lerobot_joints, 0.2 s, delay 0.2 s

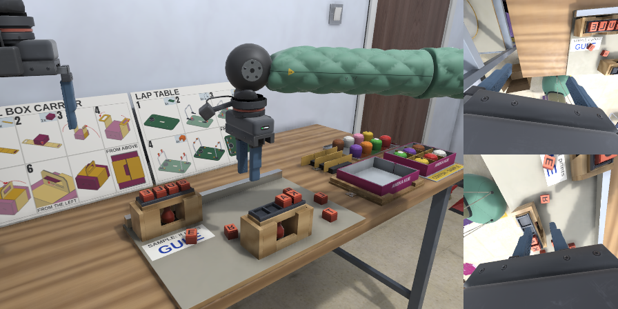R joints 73 20 -83 100 -106 93 -24, 716 87 952, 0 -1 -100, 98 21 0, 36. L joints 61 70 -54 113 84 -101 40, 682 457 1095, 0 0 -100, 0 -100 0, 110. Torso joints 753. Camera 122 310 1227, 89 -28 -35, -30 -95 -1
{"right_j1.pos": 72.5, "right_j2.pos": 20.4, "right_j3.pos": -83.3, "right_j4.pos": 99.7, "right_j5.pos": -106.4, "right_j6.pos": 93.2, "right_j7.pos": -24.0, "right_grip.pos": 32, "left_j1.pos": 61.1, "left_j2.pos": 69.5, "left_j3.pos": -54.3, "left_j4.pos": 113.0, "left_j5.pos": 83.9, "left_j6.pos": -101.2, "left_j7.pos": 39.8, "left_grip.pos": 100, "t1.pos": 752.6}

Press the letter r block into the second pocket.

{"right_j1.pos": 68.0, "right_j2.pos": 16.3, "right_j3.pos": -86.2, "right_j4.pos": 92.3, "right_j5.pos": -111.6, "right_j6.pos": 87.9, "right_j7.pos": -20.1, "right_grip.pos": 32, "left_j1.pos": 61.2, "left_j2.pos": 69.5, "left_j3.pos": -54.3, "left_j4.pos": 113.3, "left_j5.pos": 83.9, "left_j6.pos": -101.3, "left_j7.pos": 40.1, "left_grip.pos": 100, "t1.pos": 752.8}
